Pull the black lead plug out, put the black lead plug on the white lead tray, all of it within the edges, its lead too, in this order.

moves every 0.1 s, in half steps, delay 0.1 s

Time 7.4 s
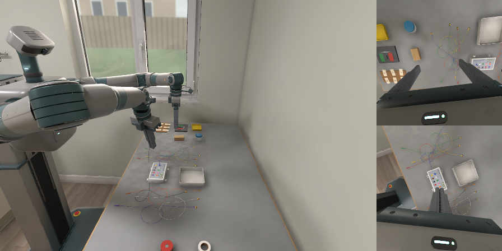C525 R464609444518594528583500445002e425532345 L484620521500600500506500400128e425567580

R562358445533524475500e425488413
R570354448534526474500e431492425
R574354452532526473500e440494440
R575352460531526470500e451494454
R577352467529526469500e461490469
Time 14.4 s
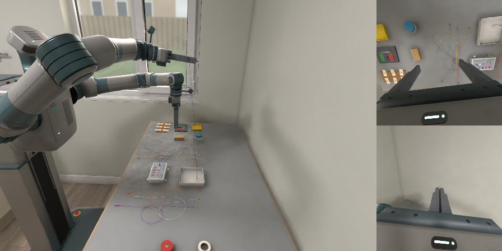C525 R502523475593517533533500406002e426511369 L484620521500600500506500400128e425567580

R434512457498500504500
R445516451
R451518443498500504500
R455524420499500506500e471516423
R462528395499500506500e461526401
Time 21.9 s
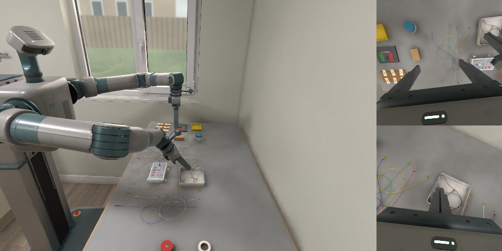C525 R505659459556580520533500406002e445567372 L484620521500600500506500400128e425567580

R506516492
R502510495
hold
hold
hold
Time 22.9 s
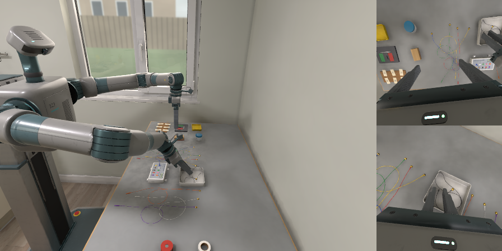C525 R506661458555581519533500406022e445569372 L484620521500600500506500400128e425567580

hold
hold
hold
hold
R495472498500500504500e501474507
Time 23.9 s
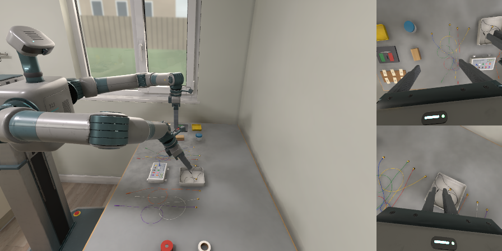C525 R505650458545588515533500406022e445556375 L484620521500600500506500400128e425567580

R534480542487500538500
R550488555488500536500
R553494562490500533500
R552496559491500529500
R548498555493500525500
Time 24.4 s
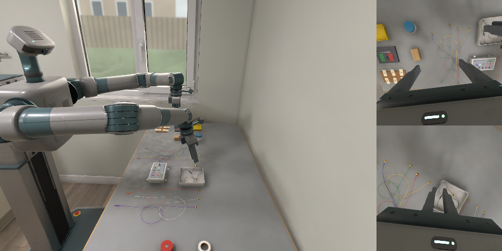C525 R515648468521597507533500406022e449560398 L484620521500600500506500400128e425567580

R542500548494500519500
R535506538497500512500
R522520523498500505500
R513538510
R505554502
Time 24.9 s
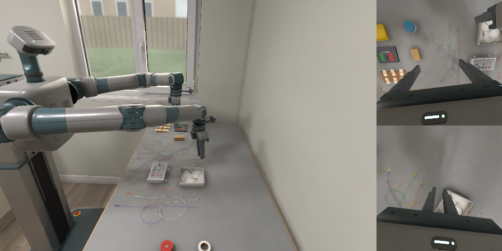C525 R522651476511599505533501406022e448569421 L484620521500600500506500400128e425567580

R501566498
R498566499
R496558498
R496534498
R495516496
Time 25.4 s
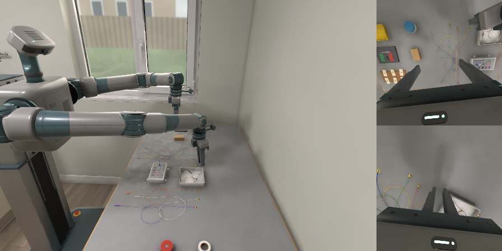C525 R523663476511599504533500406022e446578424 L484620521500600500506500400128e425567580

hold
hold
hold
hold
hold
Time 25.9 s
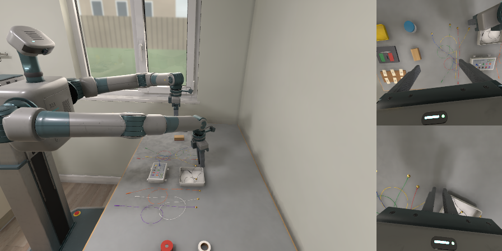C525 R523664476512599504533500406022e447578424 L484620521500600500506500400128e425567580

hold
R494496495
hold
R496496494
hold
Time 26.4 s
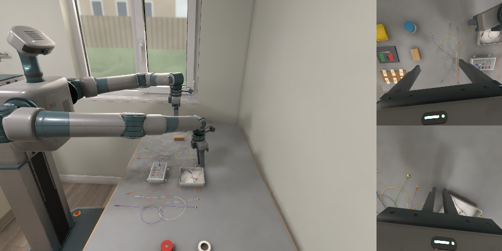C525 R523664476512599504533500406022e447578423 L484620521500600500506500400128e425567580

hold
hold
hold
R495500498
R495504498
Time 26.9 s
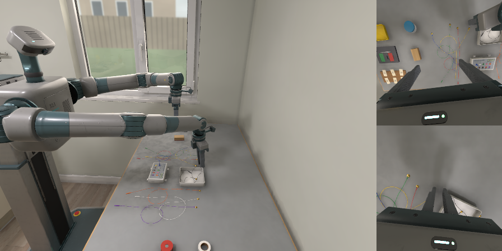C525 R523664475512599504533500406022e447578423 L484620521500600500506500400128e425567580

R495508498
R497508497
R497510497
R496510498
R495510498
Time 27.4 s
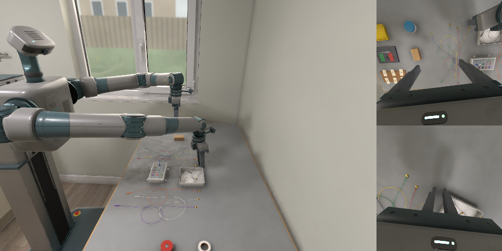C525 R523666475512599504533500406022e446580424 L484620521500600500506500400128e425567580

R495510498
R495498498
hold
hold
hold
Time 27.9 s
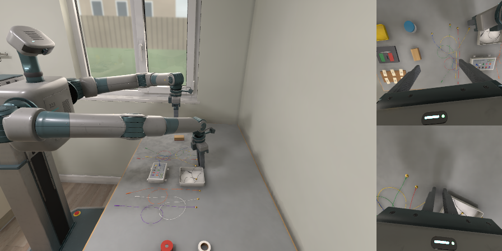C525 R523666475512599504533500406022e446580424 L484620521500600500506500400128e425567580

hold
hold
hold
hold
R489486500
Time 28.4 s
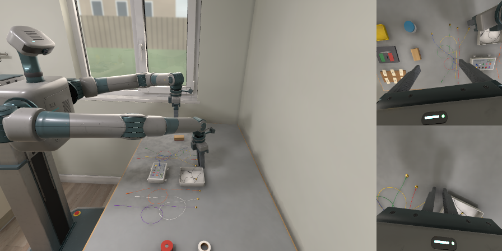C525 R523666475512599504533500406022e446579424 L484620521500600500506500400128e425567580

R482472501
R478460499
R475458497
R475468493
R478482486
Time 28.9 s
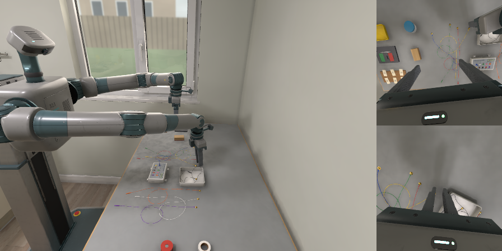C525 R519660476512599504533500406022e448573418 L484620521500600500506500400128e425567580

R480492480
R484498473
R484498467
R485496460
R484496458
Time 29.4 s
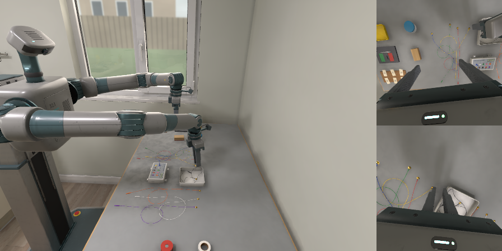C525 R516660471512599504533500406022e449571409 L484620521500600500506500400128e425567580

R486496454
R487498452
R486498450
R485494451
R484484453
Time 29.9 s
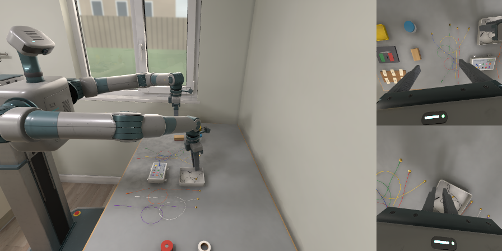C525 R514659460512599504533500406022e449568398 L484620521500600500506500400128e425567580

R484462458
R480440462
R471420463
R460408458
R448408446
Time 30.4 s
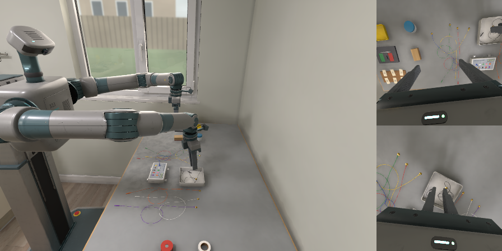C525 R510648453512599504533500406022e448559387 L484620521500600500506500400128e425567580

R437414432
R431430420e469446405
R427448414e463452402
R428464412
R431476416
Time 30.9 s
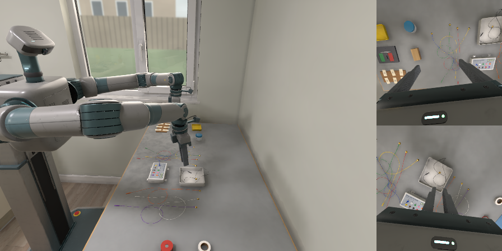C525 R495634436513599505533500406022e441547366 L484620521500600500506500400128e425567580

R437484421
R445486429
R450490436
R457492445
R464496457
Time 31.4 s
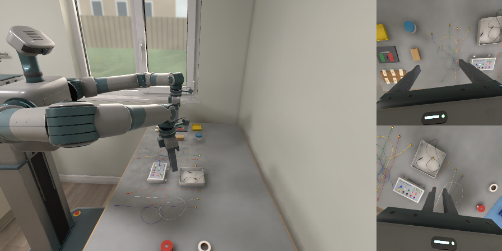C525 R485632423512599505533500406022e433544350 L484620521500600500506500400128e425567580

R473498468
R482498481
hold
hold
R496498498
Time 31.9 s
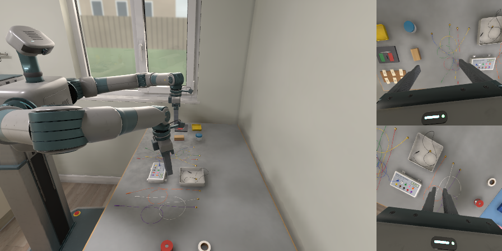C525 R482632419512599504533500406022e430544346 L484620521500600500506500400128e425567580

hold
hold
hold
hold
R501498503
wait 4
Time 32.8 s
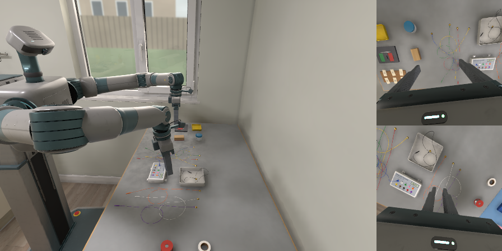C525 R483632420512599504533500406022e430544346 L484620521500600500506500400128e425567580

R507498508500506500500
R520500518500512500500
R544502538500524500500
R567504555500536500500
R591506574498548499500e555508615
R606510586499556497500e562516640
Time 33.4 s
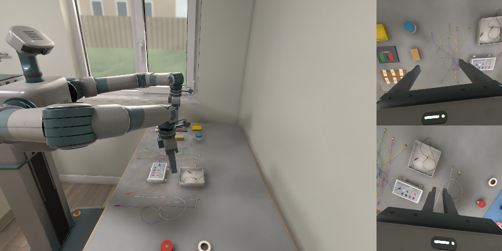C525 R491632426512599503519500402022e437545358 L484620521500600500506500400128e425567580

R616516592499562497500e559526656
R616522592499564497500
R614532587500562496500
R606544581500560496500
R588558566500554496500
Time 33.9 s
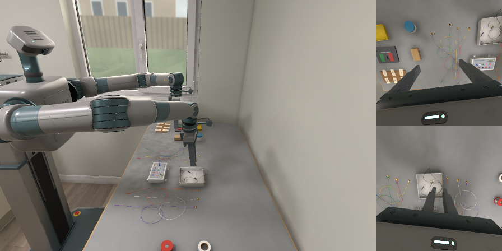C525 R514637444511599497476500403022e447553391 L484620521500600500506500400128e425567580

R569570551500550496500
R545572531500542496500
R526568516500534496500
R511552505500524496500
R503536499499516497500
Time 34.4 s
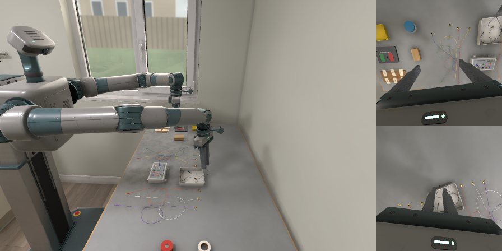C525 R526651453510599493447500415022e449567411 L484620521500600500506500400128e425567580

R499520497499510497500
R498508499
hold
hold
hold
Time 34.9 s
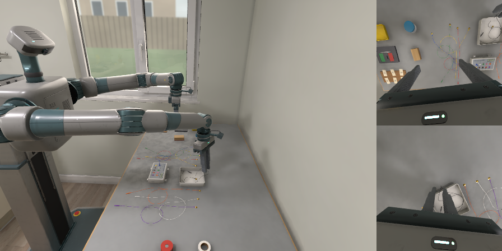C525 R527655453511599492442500418022e449569413 L484620521500600500506500400128e425567580

hold
hold
R495498496
R494498495
hold
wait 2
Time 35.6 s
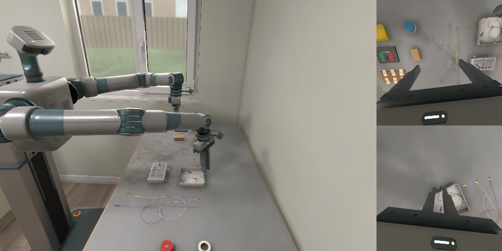C525 R527655453511599492443500418022e449569412 L484620521500600500506500400128e425567580

R497496497500500500478
hold
hold
hold
hold
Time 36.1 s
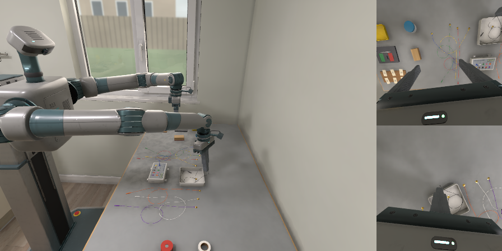C525 R527655453511599492442500418000e449569412 L484620521500600500506500400128e425567580

hold
R489498500500496500500
R484496501500492500500
R472496505500486500500
R462494507500478500500
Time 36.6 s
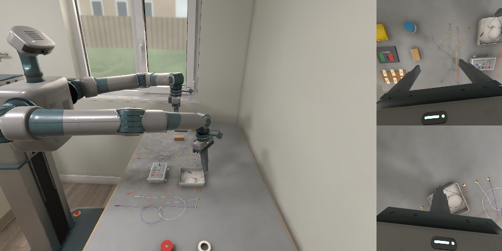C525 R525655453511599492446500416000e449568410 L484620521500600500506500400128e425567580

R450496508500472500500
R444500512500468500500
R440508512502468501500
R441514513502468501500
R450524508502468501500
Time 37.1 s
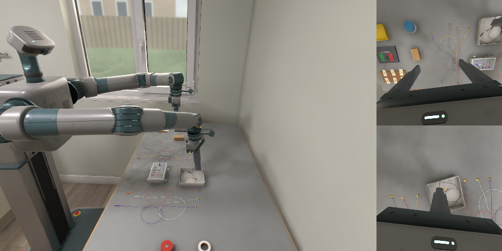C525 R514656456513599495467500406000e449563400 L484620521500600500506500400128e425567580

R459532508502468501500
R472536505500472500500
R480534504500478500500
R488524501500484500500
R496516500500490500500
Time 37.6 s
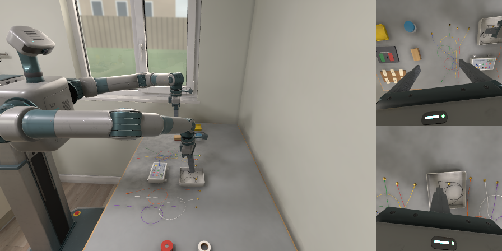C525 R509662457514599497482500402000e449565396 L484620521500600500506500400128e425567580

hold
hold
hold
hold
hold
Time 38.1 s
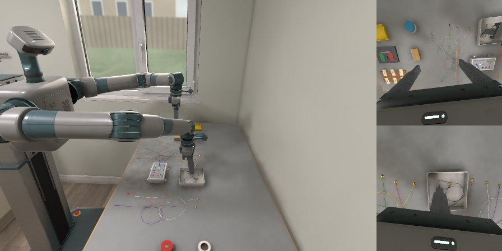C525 R509663457514599498485500401000e449566397 L484620521500600500506500400128e425567580

hold
R498498499
hold
hold
hold
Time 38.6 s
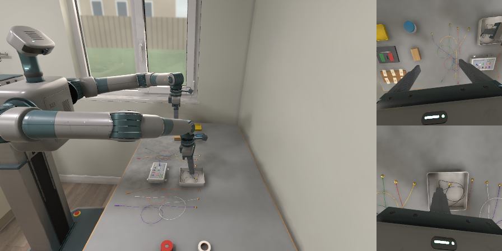C525 R509663457514599498484500401000e449566397 L484620521500600500506500400128e425567580

hold
hold
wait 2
R498498499500500500516
hold
hold
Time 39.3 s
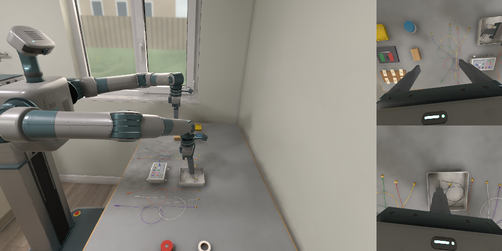C525 R509663457514599498484500401016e449566397 L484620521500600500506500400128e425567580

hold
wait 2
R497490497
R495480496
R496460494
R493442490e497462492
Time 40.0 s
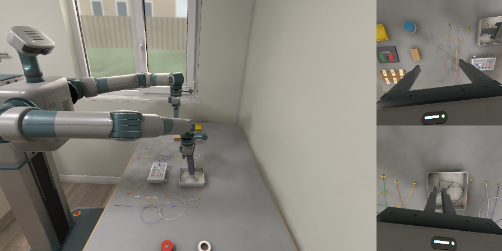C525 R509660457514599498485500401016e449565396 L484620521500600500506500400128e425567580

R490420484
R481402474
R466392454
R452392432502498501500
R436408409
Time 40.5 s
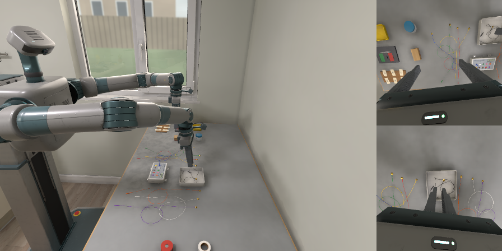C525 R505643451514599498485500401016e446551386 L484620521500600500506500400128e425567580

R425428394
R419452384
R418470381
R422484390
R433492406e455488409
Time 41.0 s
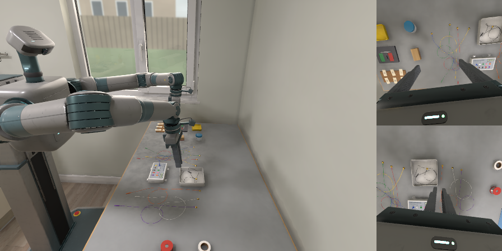C525 R490632429515599499485501401016e437541360 L484620521500600500506500400128e425567580

R450496431
R466500454
R478500475
hold
hold
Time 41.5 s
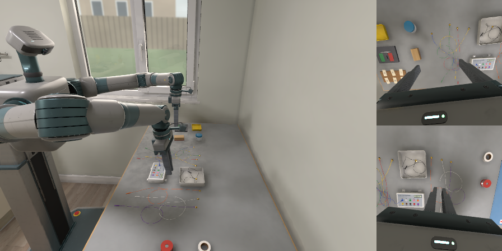C525 R483632419514599499485501401016e431540350 L484620521500600500506500400128e425567580

hold
R498498499
hold
hold
hold
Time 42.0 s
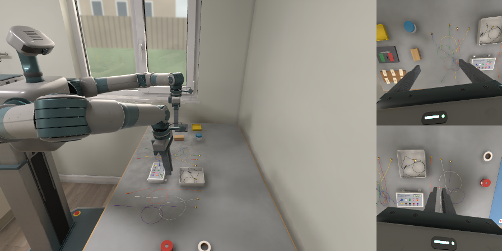C525 R483632419514599498485500401016e431540350 L484620521500600500506500400128e425567580

hold
hold
hold
hold
hold
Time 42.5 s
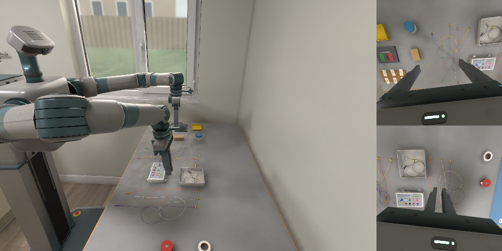C525 R483632419514599498485500401016e431540350 L484620521500600500506500400128e425567580

done
